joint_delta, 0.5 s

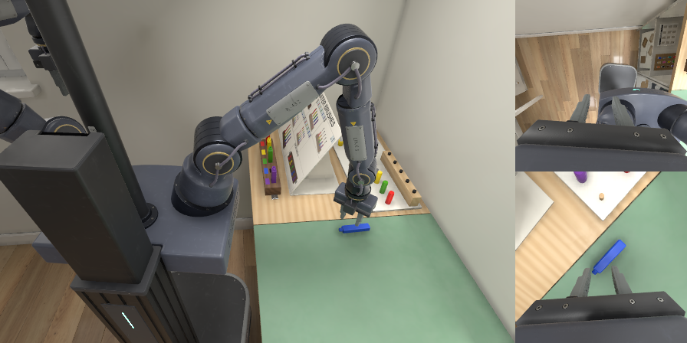R joints 78 33 -6 110 21 14 -70, 130 -576 64, 9 -6 -99, -53 -85 0, 38. L joints -17 -21 1 121 -18 87 20, 235 234 423, 0 0 -100, 0 -100 0, 40. Torso joints 588. Base. Camera -495 -352 806, 74 8 -67, 9 -100 -2

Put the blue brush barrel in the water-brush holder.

R794527851644622170620500 B500500500
